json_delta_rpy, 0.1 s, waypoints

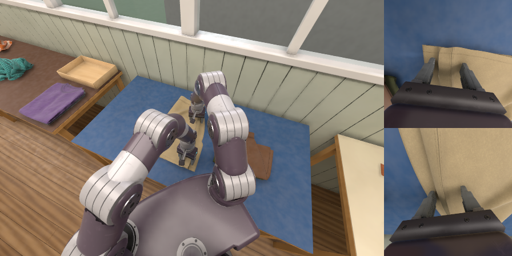R 515 -301 823, 10 -5 -99, 52 85 1, 60. L 295 -135 826, -7 8 -99, 78 62 0, 62. Base. Head -25 56. Camera 7 -32 1587, 51 -23 -83, -42 -91 0

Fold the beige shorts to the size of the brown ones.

{"right": {"position": {"x": 0.2, "y": 0.2, "z": -0.3}, "rotation": {"roll": 0.0, "pitch": -0.1, "yaw": 0.0}}, "left": {"position": {"x": -0.3, "y": 0.1, "z": -0.2}}, "base": {"forward": -0.4, "left": -0.2, "turn_left": 0.0}, "head": {"pan": 0.3, "tilt": 0.0}}
